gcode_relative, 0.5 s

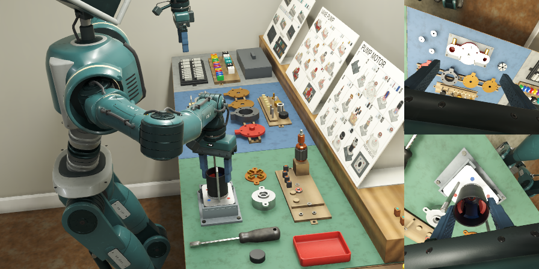R 325 -251 105, 0 0 -100, -82 57 0, 57. L 327 349 302, 0 0 -100, 0 100 0, 110. Base. Camera 153 -1460 845, 10 89 -45, 98 -15 -8

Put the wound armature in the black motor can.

T1 G91 G1 X0.1 Y0.1 Z1.5 A0.0 B0.0 C0.0 S67.3
